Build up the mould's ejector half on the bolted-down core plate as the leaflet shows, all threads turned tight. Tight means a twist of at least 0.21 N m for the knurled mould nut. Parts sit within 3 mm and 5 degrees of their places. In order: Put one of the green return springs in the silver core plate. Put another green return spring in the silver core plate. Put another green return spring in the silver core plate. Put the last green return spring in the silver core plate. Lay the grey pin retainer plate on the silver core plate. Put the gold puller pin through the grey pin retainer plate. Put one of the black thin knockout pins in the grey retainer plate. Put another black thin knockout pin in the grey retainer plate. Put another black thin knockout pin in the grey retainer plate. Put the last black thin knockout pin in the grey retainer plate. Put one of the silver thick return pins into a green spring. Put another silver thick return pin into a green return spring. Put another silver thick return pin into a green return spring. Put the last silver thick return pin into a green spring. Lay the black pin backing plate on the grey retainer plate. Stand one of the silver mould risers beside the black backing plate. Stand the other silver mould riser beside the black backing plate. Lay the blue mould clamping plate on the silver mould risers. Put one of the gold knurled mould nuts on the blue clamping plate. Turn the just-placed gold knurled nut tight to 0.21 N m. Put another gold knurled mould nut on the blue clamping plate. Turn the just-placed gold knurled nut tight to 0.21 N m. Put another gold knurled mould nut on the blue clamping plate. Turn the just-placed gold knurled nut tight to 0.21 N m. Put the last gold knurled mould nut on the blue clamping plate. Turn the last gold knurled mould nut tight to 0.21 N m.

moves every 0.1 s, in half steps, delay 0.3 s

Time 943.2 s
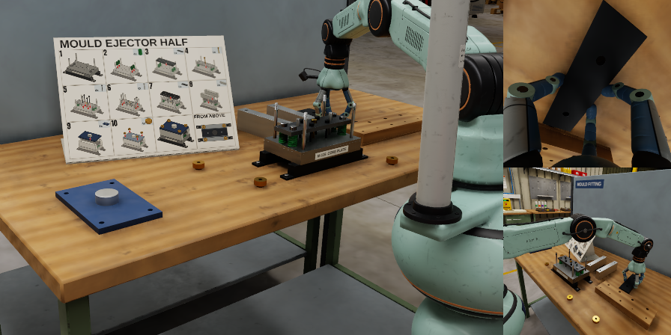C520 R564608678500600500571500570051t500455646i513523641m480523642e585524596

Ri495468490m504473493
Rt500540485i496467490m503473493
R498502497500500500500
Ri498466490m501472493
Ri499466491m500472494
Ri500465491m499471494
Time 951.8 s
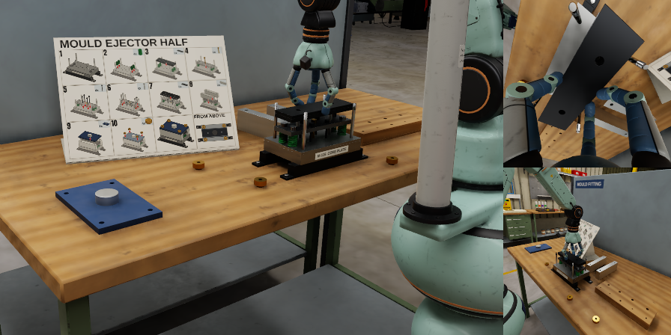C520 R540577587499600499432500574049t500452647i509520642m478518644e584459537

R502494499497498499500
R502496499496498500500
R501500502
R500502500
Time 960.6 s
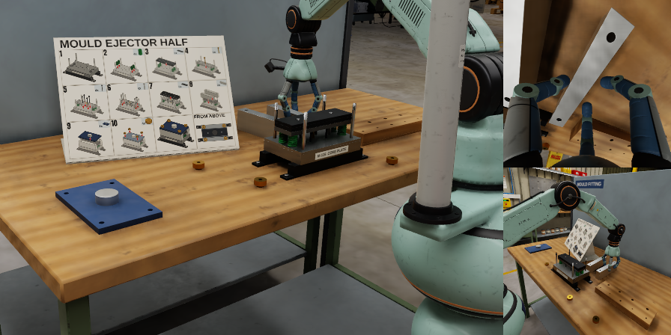C520 R538597648501600499577500564051t500462646i527515647m473516646e572497579

Ri496498500m504498500
Ri496498500m504498500
Ri496497500m504498500
Ri496497500m504498500
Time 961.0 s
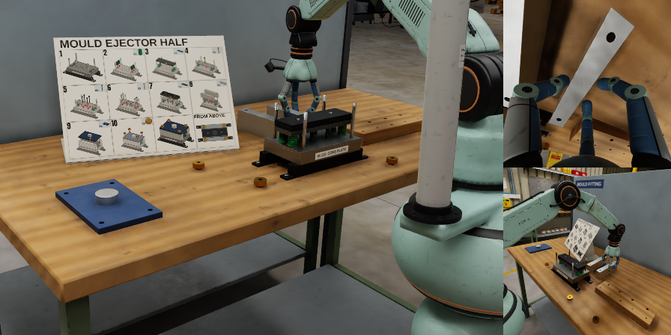C520 R538597648501600499577500564045t500462646i523513647m477514646e572497579

Ri496497500m504497500
Ri495498500m504497500
Ri495498500m504497500
Ri495498500m504498500
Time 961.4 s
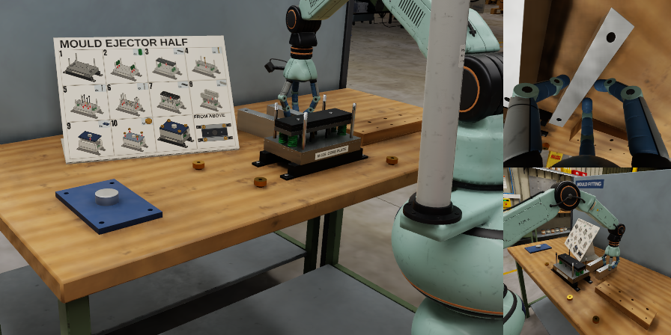C520 R538597648501600499577500564037t500462646i518510647m482511646e572497579

Ri495497500m504498500
Ri495497500m504498500
Ri495497500m504497500
Ri500499499m505497500
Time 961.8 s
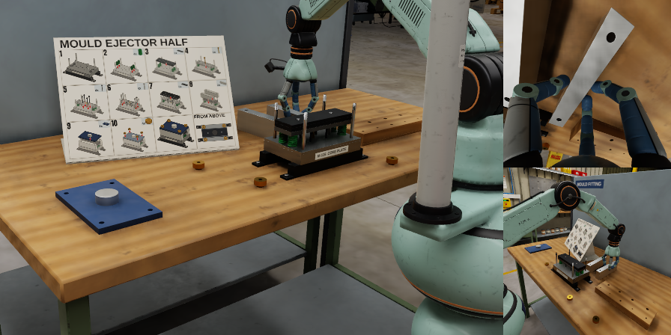C520 R538597648501600499577500564030t500462646i513508647m486508647e572497579

Ri501500499
Rm505497499
Ri499499499m502498498
Rt500512497i485490491m515490489
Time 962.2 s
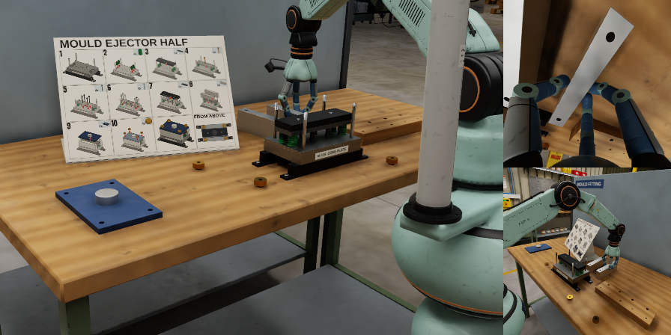C520 R538597648501600499577500564025t500462646i509506647m490506647e572497579

Rt500525492i472483478m527483477
Rt500532487i466480468m533479467
hold
R500496500t500532486i468480469m532480468
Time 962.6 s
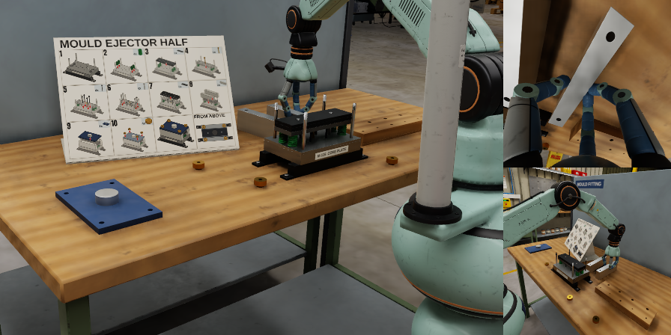C520 R538597648501600499577500564019t500463646i507505645m495505645e572497579

R500488500
R500482500
R500476500
R502480499
R501482497
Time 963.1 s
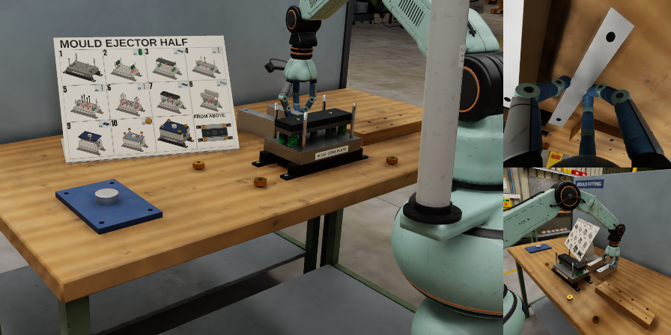C520 R538597648501600499577500564016t500465646i505504645m495504645e572497579

hold
R500492500
hold
hold
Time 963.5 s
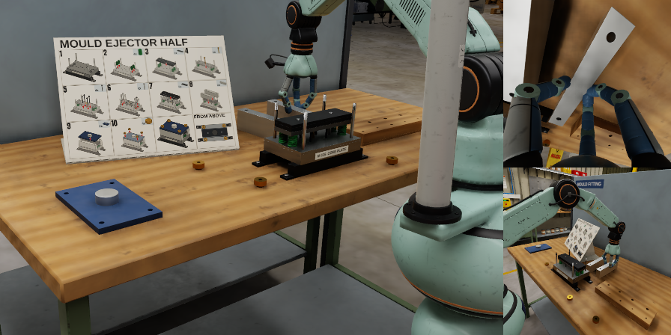C520 R538594648501600499577500564016t500465646i505504645m495504645e572495578

hold
R501466497499486503500
R500434496499468503500
R500402491500452500500
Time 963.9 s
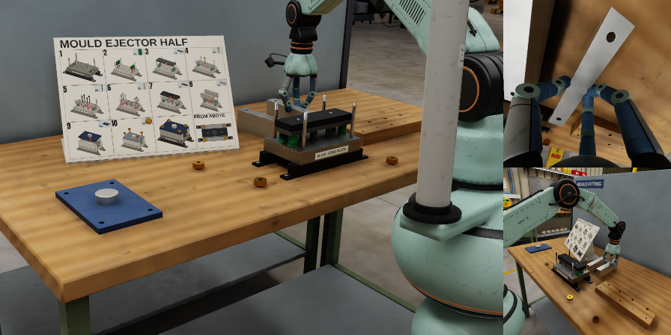C520 R538594648501600499577500564016t500465646i505504645m495504645e572495578

R500386484499442498500
R499380473498438501500
R496384461498438501500
R494394441497438499500
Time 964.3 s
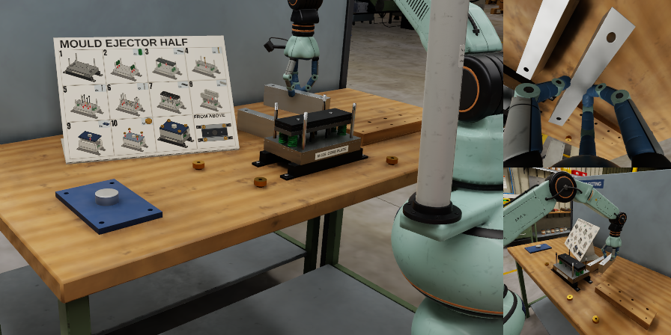C520 R538579647501600499557500582016t500465646i505504645m495504645e574490575

R492412422497438499500
R490440402498438501500
R490466393500440500500
R488484394499444498500
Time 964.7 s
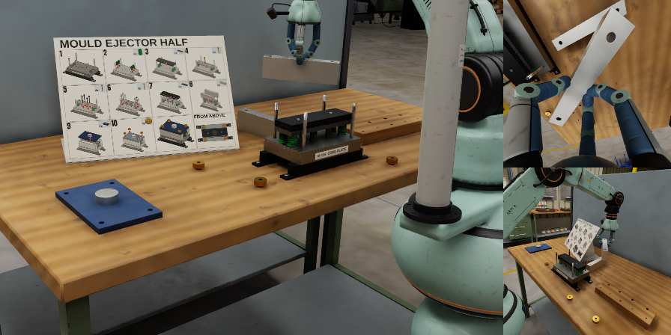C520 R537556637501600499513501599016t500465646i505504645m495504645e577478565

R489494407497450499500
R492500422497458499500
R495502434497466499500
R494508441497468499500
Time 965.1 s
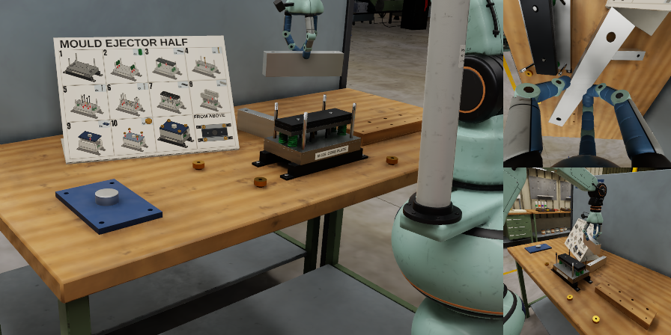C520 R535551615501600501469500595016t500465646i505504645m495504645e581465548

R493514447497468499500
R496526465497476499500
R500532484497486499500
R500522496
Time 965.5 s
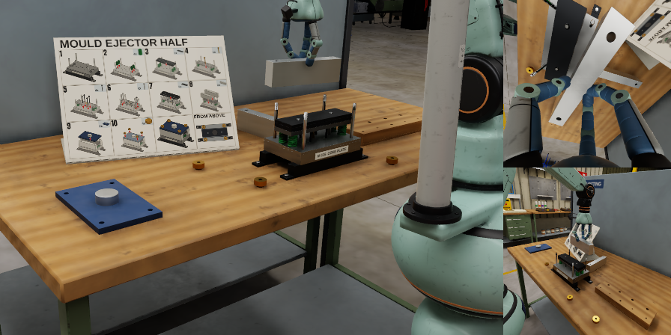C520 R533553601501600501445500583016t500465646i505504645m495504645e584460538

R500504500500498500500
hold
hold
hold
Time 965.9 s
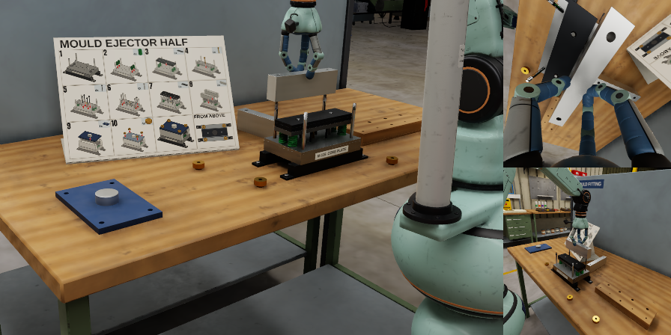C520 R533559597501600500437501578016t500465646i505504645m495504645e583460538

hold
R497496499501500497500
R496500498502500496500
R496502498
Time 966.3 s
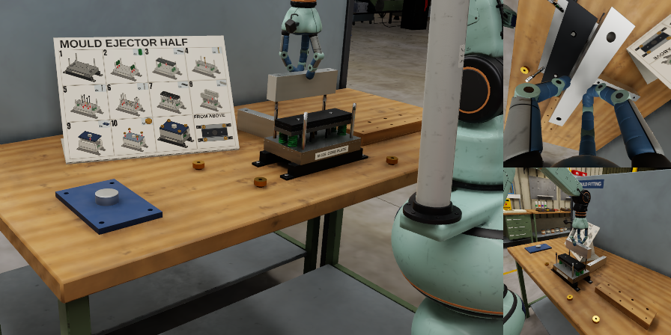C520 R533559597501600500437500577016t500465646i505504645m496504645e583460537

R499504498
R500506500
R502506499
hold
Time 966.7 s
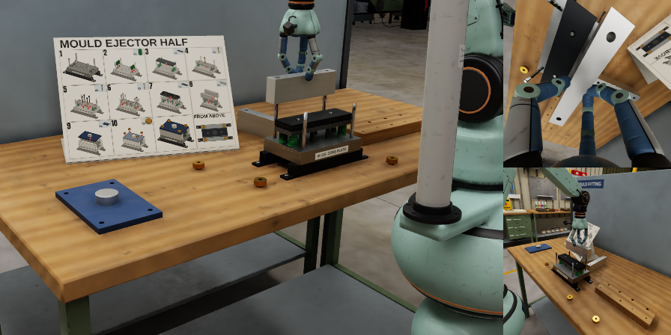C520 R532560597502600502437500577016t500465646i505504645m496504645e583460538

R502496499
R500494500
hold
hold
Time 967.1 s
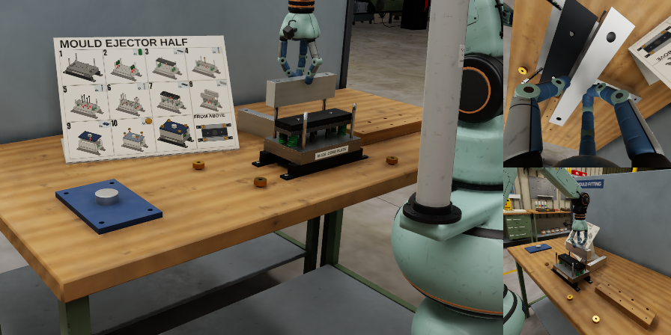C520 R532562597502600502437500577016t500465646i505504645m496504645e582460538

hold
R502510499
R500528500
R498536501
R498534501
R500536500
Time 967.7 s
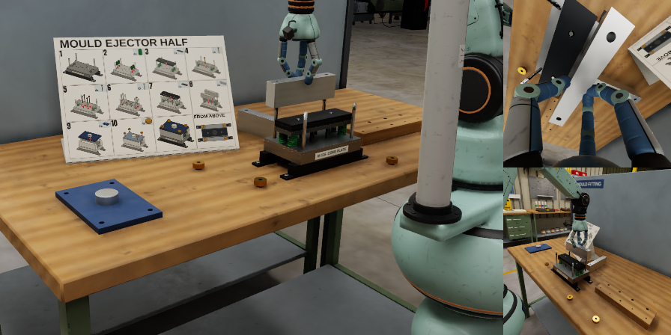C520 R532564597502600501437500577016t500465646i505504645m496504645e582461539

R500536500
R500534500
R500530500
R500516500
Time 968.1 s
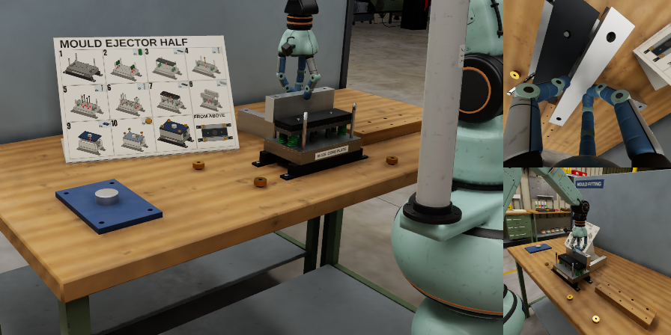C520 R532573597502600501437501577016t500465646i505504645m496504645e579463542

hold
R500494500
hold
Rt500529488i470482472m530481471
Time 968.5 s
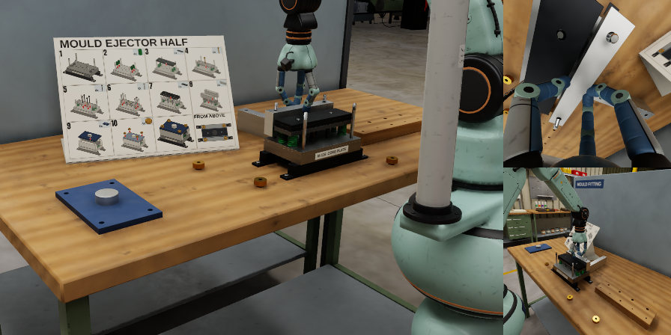C520 R532580597503600501437501577016t500464646i505504645m496504645e576465545

Rt500523492i476485480m525484479
Rt500517495i481488486m519487485
Rt500514496i485490489m516489488
Rt500512497i487491491m514491491
Rt500511497i489493492m512492492
Rt500510497i490493493m511493493
Rt500509498i491494495m510493494
Rm509496495
R502504499t500503500i492497496
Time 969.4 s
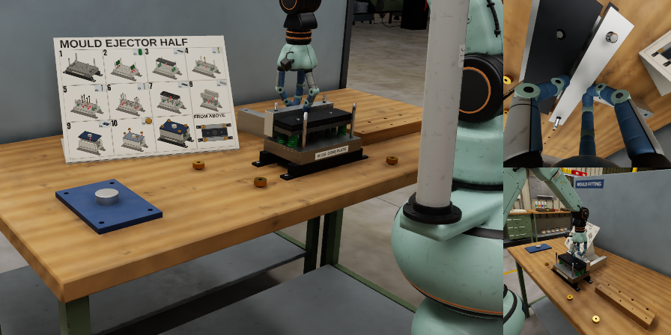C520 R532580598502600501437500577018t500463646i506504645m495504646e576465545

Rt500499500i501502499m499501499
Rt500494501i517511502m483511502
Rt500490501i527517501m471517501
R500502500t500489501i526516501m473516501
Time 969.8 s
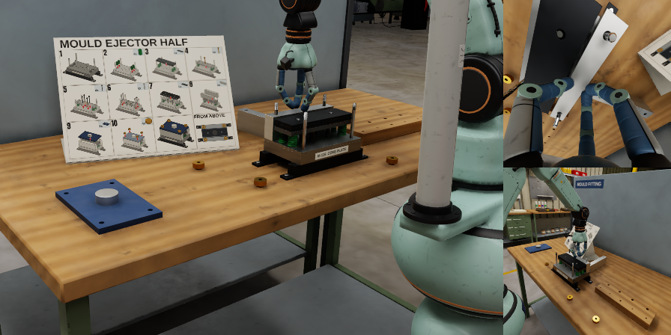C520 R532579598502600501437500577013t500469645i506502645m495502646e576465545

Rt500492501
Rt500498501
Ri503502500m497502500
Rt500501500
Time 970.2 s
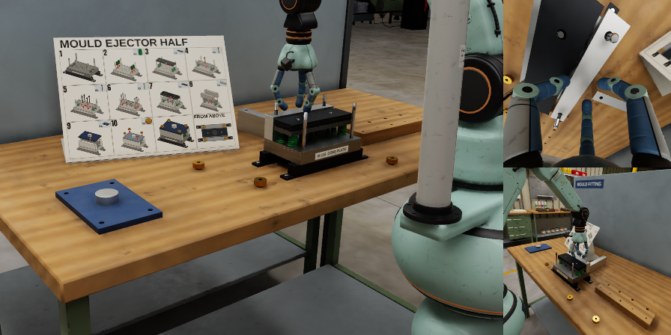C520 R532580597503600501437501577052t500461646i528516647m473516647e576465545

hold
R500496500
R500480500
R500462500
R499456498
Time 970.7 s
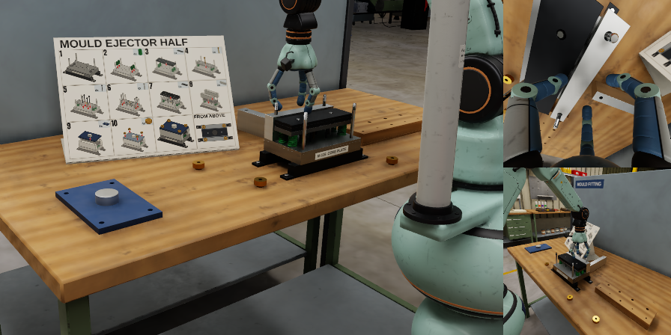C520 R532580597503600501437501577065t500459647i535520646m465520647e576465545

R500460500
R500474500
hold
hold
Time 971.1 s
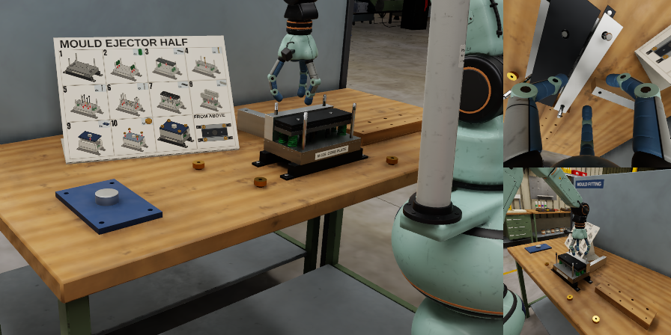C520 R532573597502600501437500577065t500459647i535520646m465520647e579463542

hold
hold
hold
R498502501
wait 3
